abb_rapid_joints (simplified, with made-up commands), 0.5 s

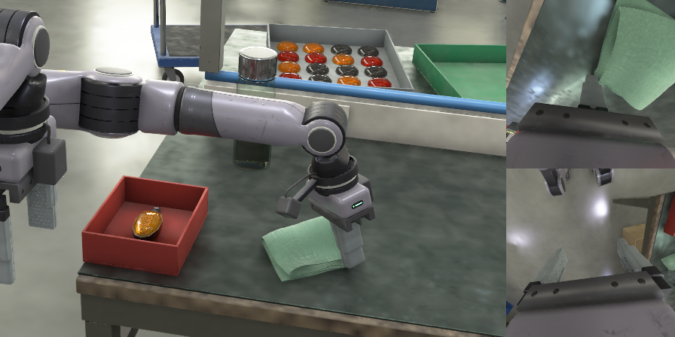R joints 111 3 -81 91 -69 99 -89, 339 37 978, 0 0 -100, 0 100 0, 94. L joints 82 28 -76 28 76 -72 37, 666 413 779, 29 5 -96, -60 79 -14, 0. Torso joints 243. Camera 668 -635 1441, -13 88 -45, 98 18 6
T_ROB_R: MoveAbsJ [110.8,2.9,-80.8,90.9,-68.7,99.2,-88.6], v10, fine, tool0;
T_ROB_R: g_MoveTo 94.0;
T_ROB_L: MoveAbsJ [82.1,28.4,-76.3,27.6,75.5,-71.6,37.2], v10, fine, tool0;
T_ROB_L: g_MoveTo 0.0;
Set_torso [243.4];

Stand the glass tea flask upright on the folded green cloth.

T_ROB_L: MoveAbsJ [84.8,30.0,-76.4,31.3,74.2,-75.8,38.7], v60, fine, tool0;
T_ROB_L: g_MoveTo 0.1;
